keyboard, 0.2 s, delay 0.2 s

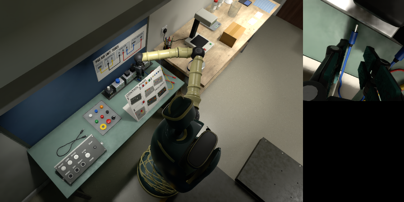R 16 1526 1120, 8 100 -5, 51 0 86, 30. Base. Camera 1603, 7 87 49, 100 -8 0

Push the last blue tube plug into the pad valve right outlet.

> d1 f17 s3 j1 x1
